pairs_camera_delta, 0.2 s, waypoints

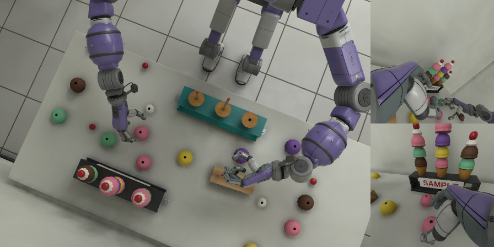R -167 17 1450, 53 32 78, -37 92 -12, 66, tips 15 6 124, 24 87 126, 7 87 126, -10 40 66. L 132 119 1259, -79 -52 32, 58 -81 10, 13, tips 17 -27 107, 18 -67 108, 7 -44 74, -10 -40 66. Base. Camera 2256, 0 -13 -99

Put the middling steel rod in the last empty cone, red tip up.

R: position x=+0 y=+0 z=+1 grip=+1 thumb thumb_x=+0 thumb_y=+0 thumb_z=+0 index index_x=+0 index_y=-1 index_z=+0 middle middle_x=+0 middle_y=+0 middle_z=+0 ring ring_x=+0 ring_y=+0 ring_z=+0 | L: position x=+13 y=+31 z=+31 rotation rx=+0.0 ry=-1.3 rz=-9.3 thumb thumb_x=+0 thumb_y=+0 thumb_z=+0 index index_x=+0 index_y=+1 index_z=+0 middle middle_x=+0 middle_y=+0 middle_z=+0 | base forward=+0 left=+0 turn_left=+0.0
